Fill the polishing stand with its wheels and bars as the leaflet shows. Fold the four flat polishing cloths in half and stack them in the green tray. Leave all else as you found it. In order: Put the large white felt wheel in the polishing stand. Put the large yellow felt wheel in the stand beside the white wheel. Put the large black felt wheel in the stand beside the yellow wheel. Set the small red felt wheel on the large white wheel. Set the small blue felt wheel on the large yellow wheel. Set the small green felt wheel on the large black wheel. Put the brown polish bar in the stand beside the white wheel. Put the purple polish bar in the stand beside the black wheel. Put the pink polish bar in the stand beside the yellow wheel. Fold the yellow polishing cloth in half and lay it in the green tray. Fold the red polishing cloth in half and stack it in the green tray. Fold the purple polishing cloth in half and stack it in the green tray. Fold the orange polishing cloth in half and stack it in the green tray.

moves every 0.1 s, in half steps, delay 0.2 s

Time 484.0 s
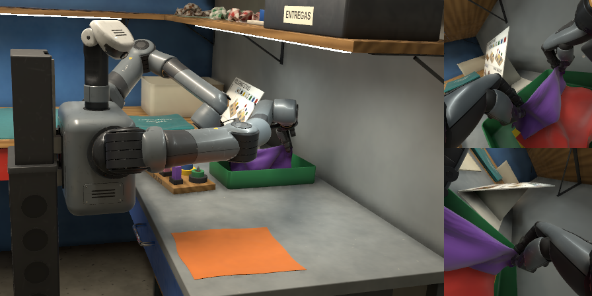C513 R560608716531590530489472595000t517537624i524550625m506547624r486543556e514577598 L518613706541589519488526404000t518464624i524450625m506455623r486457556e435538724

R507512477 L504508480
R507512477498500500500 L504506480
R505510476498500500500 L504506480502500500500
R505510476e509496477 L504508480
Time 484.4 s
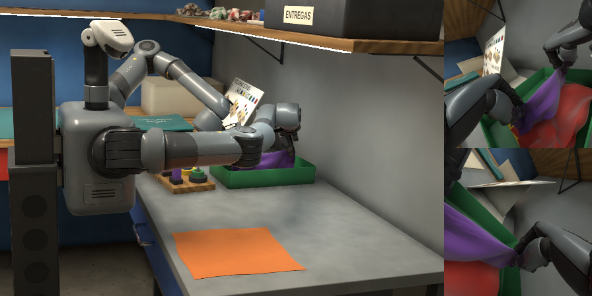C513 R562611710531590529489473596000t517537624i524550625m506547624r486543556e517579592 L519616701541589519488526404000t518464624i524450625m506455623r486457556e440538722

R507512477e509496479 L505508478
R507512477e508506481 L504508480502500500500
R505516476498500500500 L504508482
R505516478 L506510483502500498500
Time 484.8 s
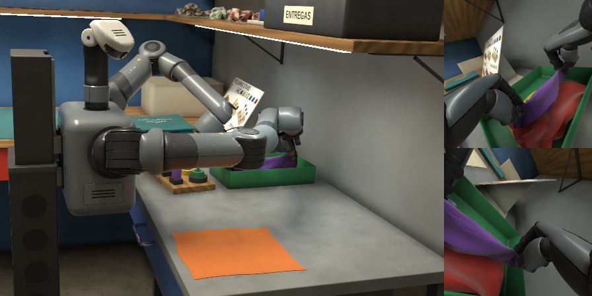C513 R563613705531591529489474596000t517537624i524550625m506547624r486543556e518579587 L520617697541589520488527404000t518464624i524450625m506455623r486457556e445538720

R504514482 L506510485
R504514484 L504510486
R504512486 L501506488
R503508490 L501504492502500500500
